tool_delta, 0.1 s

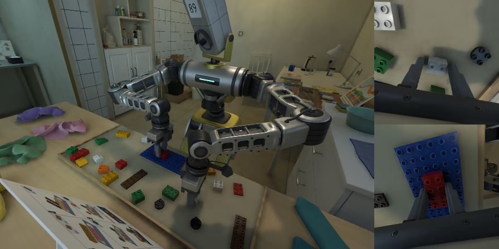R -88 460 575, 0 100 0, 52 0 85, 30. L 46 467 360, 0 100 0, -40 0 -92, 46. Base. Camera 493, 2 49 87, 100 -5 0

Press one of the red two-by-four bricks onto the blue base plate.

R500500500500500500471 L500499500 B500500500
